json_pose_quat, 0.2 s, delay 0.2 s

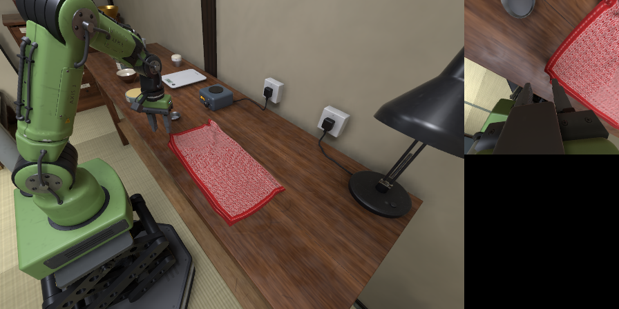R 332 117 840, 0 0 -100, 71 -71 0, 41. Camera 132 -516 1295, 47 56 -68, 78 -62 3
{"arm": {"position": [0.332, 0.117, 0.840], "rotation": [0.000, 0.924, 0.382, 0.000], "gripper": 0.041}}

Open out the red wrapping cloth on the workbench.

{"arm": {"position": [0.347, 0.117, 0.829]}}
